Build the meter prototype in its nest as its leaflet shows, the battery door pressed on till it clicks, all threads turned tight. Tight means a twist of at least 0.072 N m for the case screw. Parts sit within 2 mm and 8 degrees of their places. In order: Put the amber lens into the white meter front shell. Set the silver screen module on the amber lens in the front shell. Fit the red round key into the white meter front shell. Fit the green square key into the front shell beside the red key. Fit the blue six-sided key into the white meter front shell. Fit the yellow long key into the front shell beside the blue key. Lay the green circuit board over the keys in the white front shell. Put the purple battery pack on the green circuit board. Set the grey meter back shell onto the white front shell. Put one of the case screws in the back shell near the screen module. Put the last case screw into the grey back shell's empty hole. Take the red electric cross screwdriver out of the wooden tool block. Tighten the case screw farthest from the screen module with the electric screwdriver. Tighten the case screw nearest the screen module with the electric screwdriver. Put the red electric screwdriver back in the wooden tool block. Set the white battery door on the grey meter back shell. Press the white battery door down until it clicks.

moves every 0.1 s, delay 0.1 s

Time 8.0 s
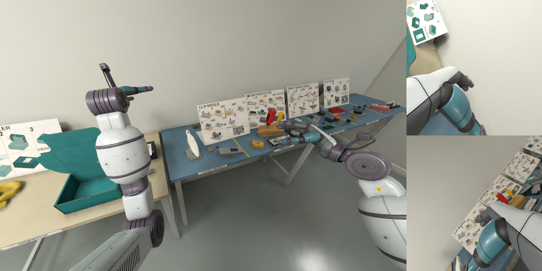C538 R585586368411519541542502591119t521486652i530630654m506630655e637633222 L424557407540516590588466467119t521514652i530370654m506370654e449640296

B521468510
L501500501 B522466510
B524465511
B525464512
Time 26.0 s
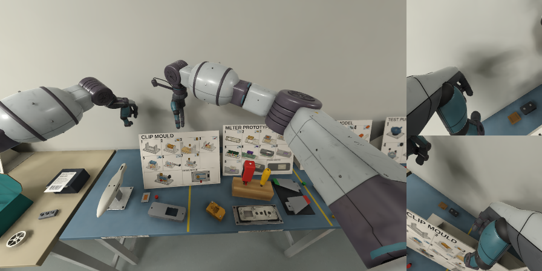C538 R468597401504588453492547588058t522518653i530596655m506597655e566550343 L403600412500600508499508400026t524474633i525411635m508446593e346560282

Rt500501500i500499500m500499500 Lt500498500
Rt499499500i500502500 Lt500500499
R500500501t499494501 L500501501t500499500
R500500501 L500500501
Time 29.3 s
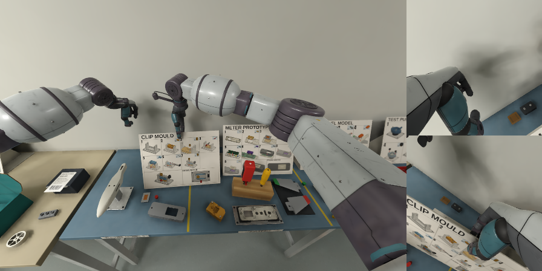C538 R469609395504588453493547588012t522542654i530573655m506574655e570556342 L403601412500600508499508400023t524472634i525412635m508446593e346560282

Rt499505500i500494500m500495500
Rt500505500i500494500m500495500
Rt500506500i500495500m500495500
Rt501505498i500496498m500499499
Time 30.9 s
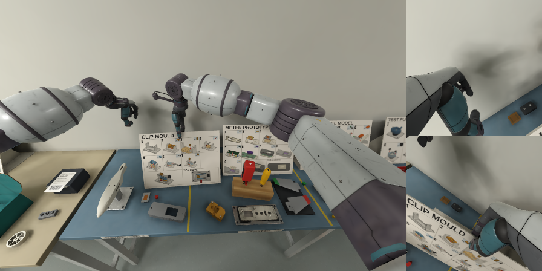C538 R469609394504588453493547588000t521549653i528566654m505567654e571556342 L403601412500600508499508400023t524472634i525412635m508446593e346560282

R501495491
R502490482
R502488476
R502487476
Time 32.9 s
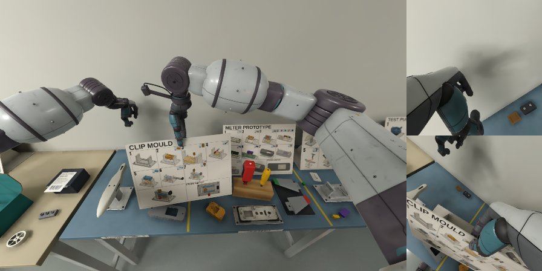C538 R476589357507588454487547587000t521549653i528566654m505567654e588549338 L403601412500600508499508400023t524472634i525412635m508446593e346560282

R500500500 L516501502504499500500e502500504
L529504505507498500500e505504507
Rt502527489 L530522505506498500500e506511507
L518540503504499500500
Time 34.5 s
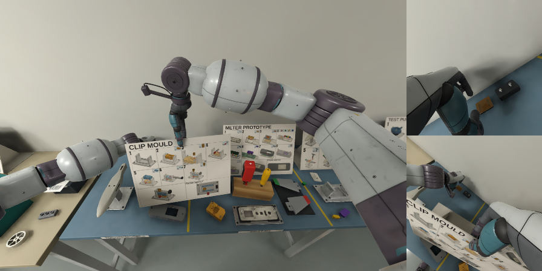C538 R476589357507588453487547587000t520549653i528566654m505567654e588549338 L416662415500598518503518402023t524472634i525412635m508446593e356587285

hold
hold
hold
hold
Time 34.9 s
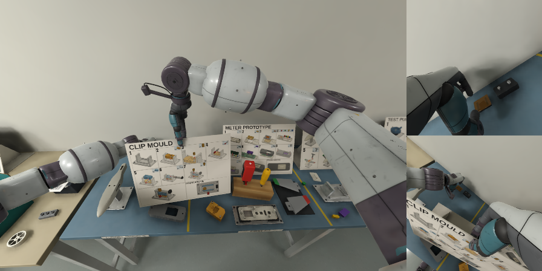C538 R476589357507588453487547587000t520549653i528566654m505567654e588549338 L416663415500598518502518402023t524472634i525412635m508446593e356587285

L500499500
hold
hold
L500499499
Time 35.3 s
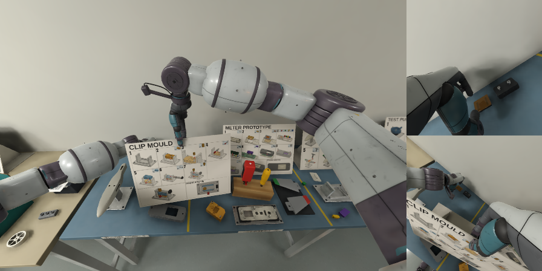C538 R476589357507588453487547587000t520549653i528566654m505567654e588549338 L416663415500598518502518402023t524472634i525412635m508446593e356587285

hold
hold
L506509506
L510518511501499500500
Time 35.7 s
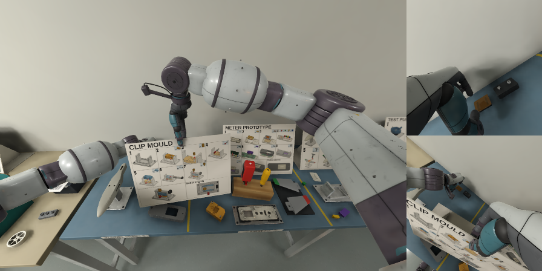C538 R476589357507588453487547587000t520549653i528566654m505567654e588549338 L416663415500598518502518402023t524472634i525412635m508446593e356588286

L510522510
L504518505
L500509501
hold
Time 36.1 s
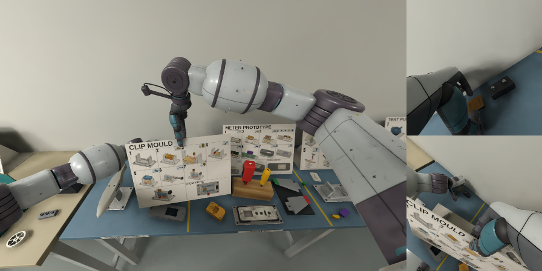C538 R476589357507588453487547587000t520549653i528566654m505567654e588549338 L419671418500598518503518402023t524472634i525412635m508446593e360592288

hold
Lt500498500i500502500
Lt500495500i501505500
hold
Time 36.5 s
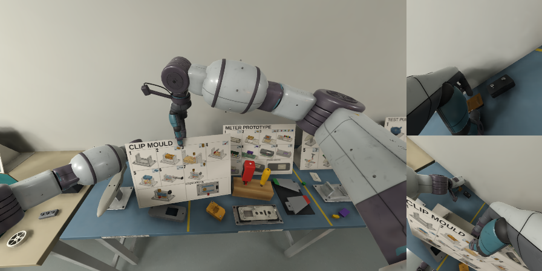C538 R476589357507588453487547587000t520549653i528566654m505567654e588549339 L419671418500598519503519402023t524472634i525412635m508446593e360592288

Li501505500
Lt500498500i500505500
Lt500502499i500501499
Lt500500499i500502499m500500497
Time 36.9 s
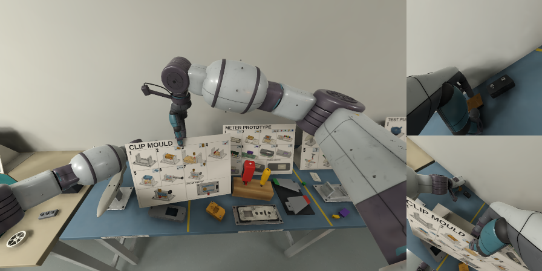C538 R476589357507588453487547587000t520549653i528566654m505567654e588549338 L419671418500598519503519402016t524468634i526417636m508446593e360592288

Lm500501496
Lt500496499i500503499
Lm501500496
L500500500i501504499m501500496
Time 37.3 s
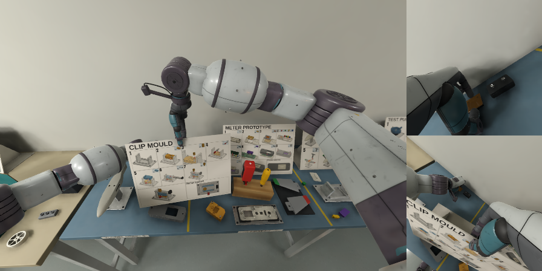C538 R476589357507588453487547587000t520549653i528566654m505567654e588549338 L419671418500598519503519402016t524468633i526418635m508446589e360592288

Lm500500496
Lm500500496
Lm500500496
Rt501527488 L500499500
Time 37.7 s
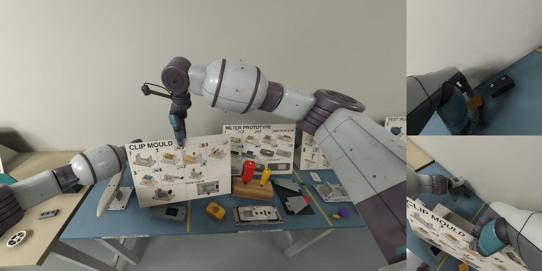C538 R476589357507588453487547587000t520549653i528566654m505567654e588549338 L419671418500598519503519402015t524467633i526417635m509446584e360592288

L500493499m500499498
L500485498
L498475496e491486498
L496468494e488482496
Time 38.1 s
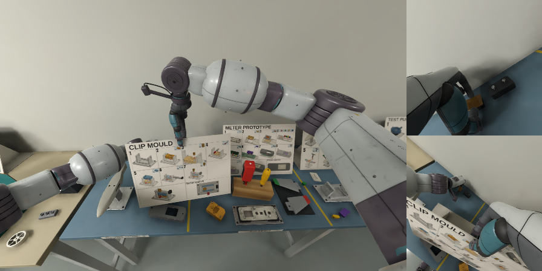C538 R476589357507588453487547587000t520549653i528566654m505567654e588549338 L419667417500598519503519402015t524467633i526418635m509445581e359590287

L494463494e487480495
L494461494
L492458496
L491456496
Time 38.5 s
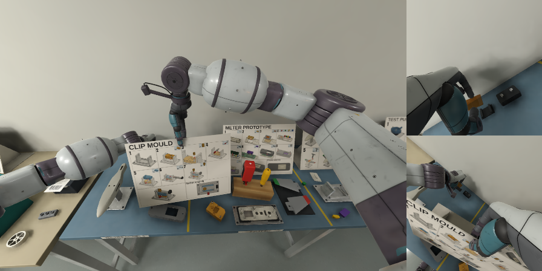C538 R476589357507588453487547587000t520549653i528566654m505567654e588549338 L417652415499598519503519402015t524467633i526418635m509445581e353582284

L490454497
L489454497e489477495
L490453497i500504498e490476495
L489453497e491478495
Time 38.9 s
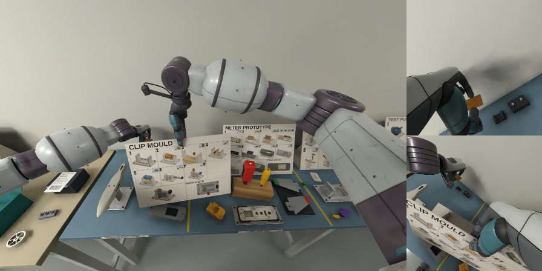C538 R476589357507588453487547587000t520549653i528566654m505567654e588549338 L413636414499598519503519402015t524467633i526418635m509445581e350576282

L490453497e492480495
R500500503 L489454497e493481495
R498498515500501500500 L489453497e494481495
R497496528500502500500 L490454498
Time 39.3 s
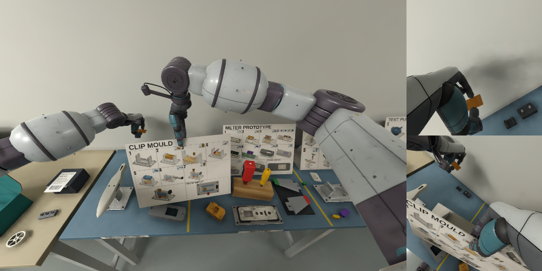C538 R476589358507588453487547587000t520549653i528566654m505567654e588549338 L408614412499598519503519402014t524466633i526418635m509445581e345565279

R497497536500503500500 L491464498
R497498539500504500500 L493473499
R497498539500504500500 L496484500
R497501534e488496503
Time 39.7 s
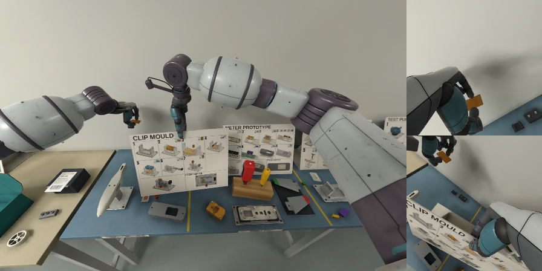C538 R475588371505588453490548587000t520549653i528566654m505567654e584548340 L405602412499598519503519402014t524466633i526418635m509445581e344562279

R498511522
R499519510501501500500
R500525502
R501524500
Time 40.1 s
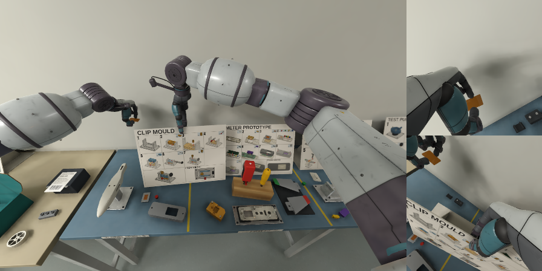C538 R474594381504588453492548588000t520549653i528566654m505567654e581551340 L405600412499598519503519402014t524466633i526418635m509445581e344561278

R500520502
R499517506
R498513510
R498511512
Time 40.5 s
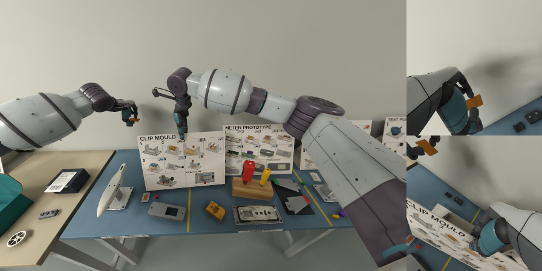C538 R474602382504588453493547588000t520549653i528566654m505567654e580555340 L405600412499598519503519402014t524466633i526418635m509445581e344561278

R499509514
R499507515e495500501
R499507515e495499502
R499506513e494501501
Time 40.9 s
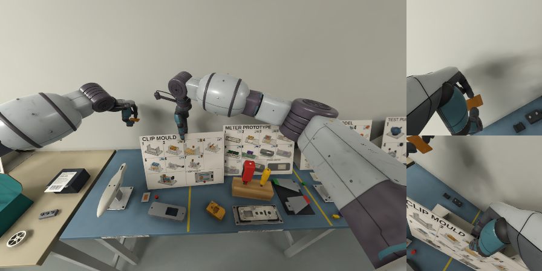C538 R474606388504588453493547588000t520549653i528566654m505567654e577555341 L405600412499598519503519402014t524466633i526418635m509445581e344561278

R499507512e495503501
R499506510
R500504506 L500500499
R500502502
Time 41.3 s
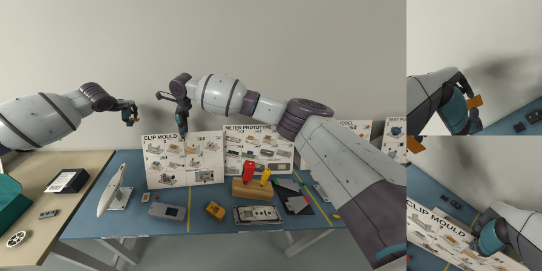C538 R473608393504588453492547588000t520549653i528566654m505567654e575556341 L405600412499598519503519402014t524466633i526418635m509445581e344561278

hold
hold
Rt501519492i501486494m501494497
Rt500506498i501496498m500498499
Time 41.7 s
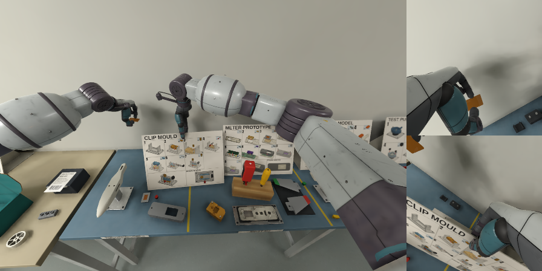C538 R473608393504588453493547588000t520549653i529566654m505567654e575556341 L405600411499598519503519402014t524466633i526418635m509445581e344561278

Rt500499500i500501500m500501500
hold
Ri499501500m500501500 L500500500
Rt500499500m500501500
Rt500497500i499503500m500503500
Rt500493500i500508500m500507500
Rt501490500i501512499m500511499
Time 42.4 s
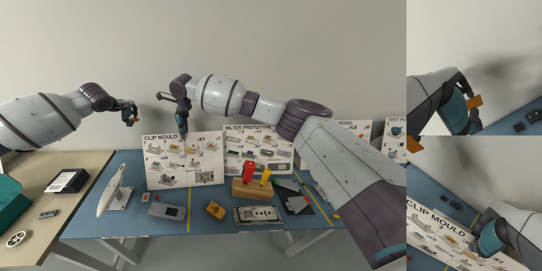C538 R473608393504588453493547588005t520545653i527570655m505571654e575556341 L405600411499598519503519402014t524466633i526418635m509445581e344561278

Rt501489500i502512500m501511500
Rt501490500i502510500m501510500
hold
hold
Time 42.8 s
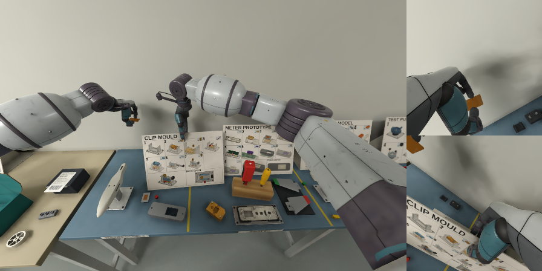C538 R473608393504588453493547588031t521533653i529584654m506584654e575556341 L405600411499598519503519402014t524466633i526418635m509445581e344561278

hold
R500498501
R500489506
R499479511
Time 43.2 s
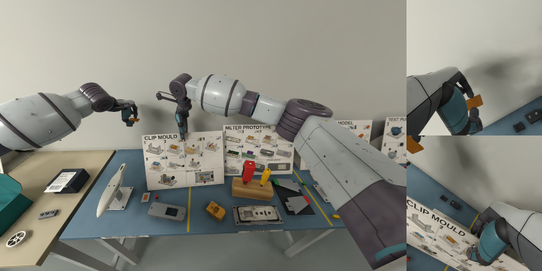C538 R473607394504588453493547588034t521531653i530586654m506586654e575556341 L405600411499598519503519402014t524466633i526418635m509445581e344561278

R498475513
R500477510 L503500498
R510478500501499501500 L515501491499500500500
R522479490502499502500e529491494 L530500482499500499500e501498502
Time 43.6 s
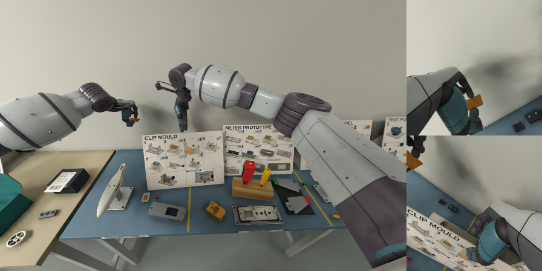C538 R473598397504588453493547588034t521531653i530586654m506586654e573552342 L406600411499598519503519402014t524466633i526418635m509445581e344561278

R538485480503499504500e549496488 L543499474499500499500
R548490474503498505500e560502483 L549498470498500498500
R553494471503498505500e565506478 L551500470
R552495471503498505500 L550501471498500498500
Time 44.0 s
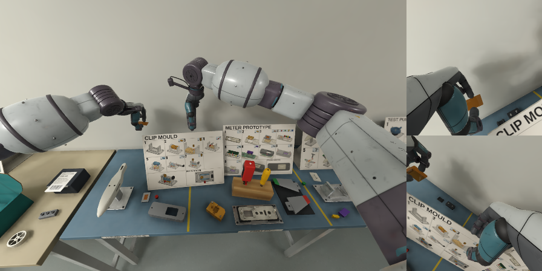C538 R491593388500591458487542590034t521531653i530586654m506586654e596551336 L425600399502599517504517401014t524466633i526418635m509445581e345562281

R550494472503498504500 L548499471498500498500
R550495472503498504500 L548500470497500498500
R550495471503498505500 L548500470497500498500
R552497471502498505500e557503460 L549500471e514502521
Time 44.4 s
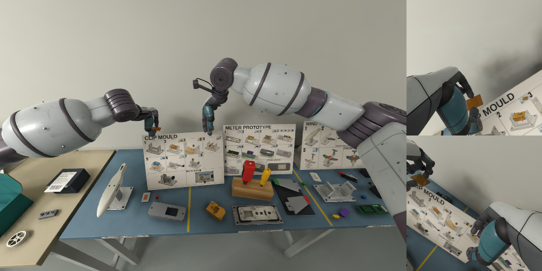C538 R512590377495593463482535592034t521531653i530586654m506586654e622554322 L445600387505599514504514401014t524466633i526418635m509445581e350564286

R552499471502498504500e554501457 L550500470498501499500
R551501471502498504500e552502453 L550500470497501498500
R550504470502498504500 L549499471497500498500
R549508470502498504500 L548501471497500498500
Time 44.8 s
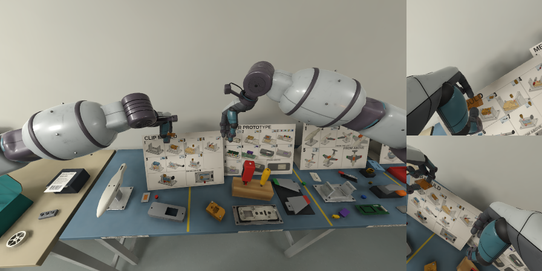C538 R532591365490594467478530593034t521531653i530586654m506586654e643555303 L465600374507599512504511401014t524466633i526418635m509445581e357566296

R549511470502498503500 L549500471
R548513471502498503500 L549500470498500499500e531505530
R547517471501499503500 L550500470498500498500e534504531
R547519471501499503500 L549501470497500498500e537505530
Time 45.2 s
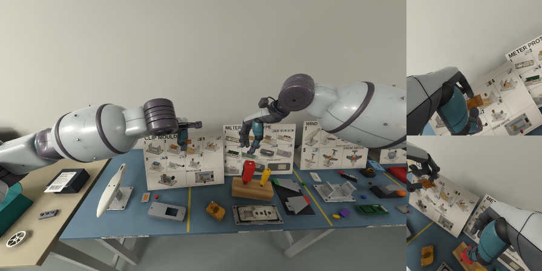C538 R552596353487595471474525593034t521531653i530586654m506586654e660556279 L485600362509599510505509401014t524466633i526418635m509445581e369568308

R545522471501499503500 L549504470e540508530
R544523472501499503500 L548506471498500499500e543510529
R543528472501499503500 L548512471498500498500e544514526
R542530474502498504500 L547517471498500498500e545517523
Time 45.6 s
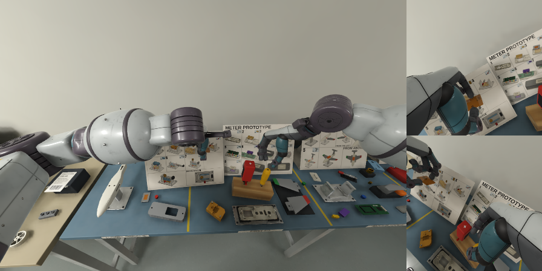C538 R568604343484595472472523593034t521531653i530586654m506586654e668553259 L502602351511599507505506400014t524466633i526418635m509445581e382571317

R540531475503498505500 L545522473498500499500e545519519
R540534476503498505500 L542528474498500499500e543522515
R538537477503498506500 L539533476498500499500e540525510
R537539479503498506500 L537537477499500498500e537528506
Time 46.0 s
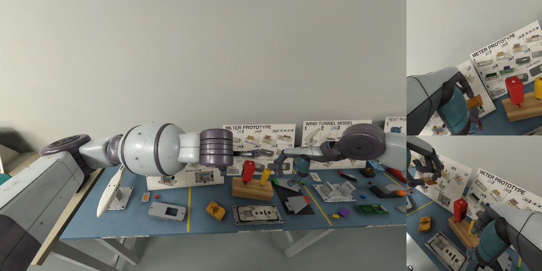C538 R586620332477594476467516593034t521531653i530586654m506586654e673545229 L522613339514599504505503400014t524466633i526418635m509445581e404582326

R535541481503498507500 L534540479499500498500e533529502
R534544482504498508500 L531544480e530530499
R533545484505497508500 L530545482499501499500e528529496
R531545486505497508500 L530545482e527529494
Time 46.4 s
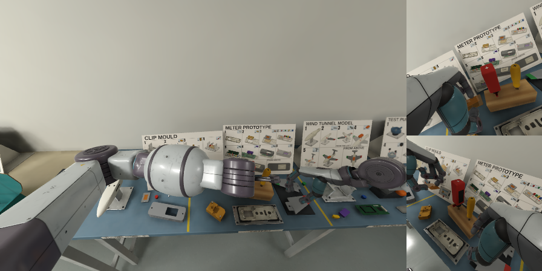C538 R598635325469593479463508593034t521531653i530586654m506586654e673541220 L534628331515599503505502400014t524466633i526418635m509445581e415590326

R525540489504497507500 L529546482499500499500e527529493
R518530492503498505500 L529546482499500498500e527529492
R509516496 L528546482499500498500e526528491
L525544484e523525489
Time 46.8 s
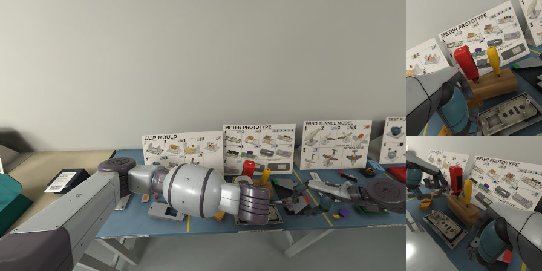C538 R607650321462591483460500592034t521531653i530586654m506586654e673542217 L548649323517599501505500400014t524466633i526418635m509445581e428605322

L516538490e514520489
L508531495e505514491
L502519498e499508495
Le498503498
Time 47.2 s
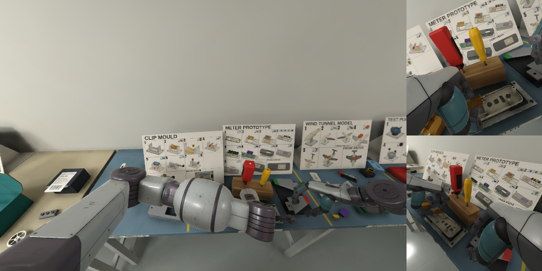C538 R607650321462591483460500592034t521531653i530586654m506586654e673542218 L553663320517599501505500400014t524466633i526418635m509445581e433612319

hold
hold
L498504500499500499500
L497509501499499499500
